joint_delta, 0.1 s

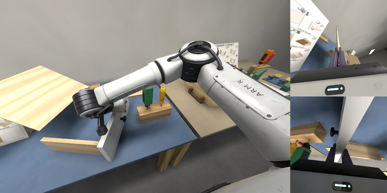R joints 103 1 -107 95 -116 93 116, 532 -11 100, 61 -28 -75, 38 92 -3, 21. L joints 81 85 -85 73 -6 58 158, 564 442 253, 68 -72 -13, -19 -35 92, 4. Torso joints 289. Base. Camera 152 -26 469, 73 -23 -64, -30 -95 0

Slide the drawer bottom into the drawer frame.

R500500500500500500500479 L497500500500511500494496
